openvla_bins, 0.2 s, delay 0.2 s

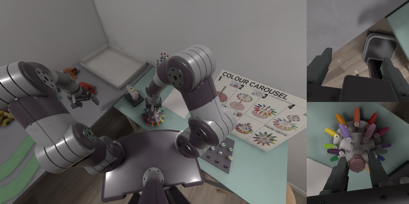R 0 53 697, 0 50 86, -100 7 -4, 38. L -409 12 651, 0 50 87, 99 -12 7, 94. Base. Camera 751, 0 -50 -86

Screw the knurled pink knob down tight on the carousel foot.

128 128 127 128 83 50 102 128 128 128 128 128 128 255 128 128 128
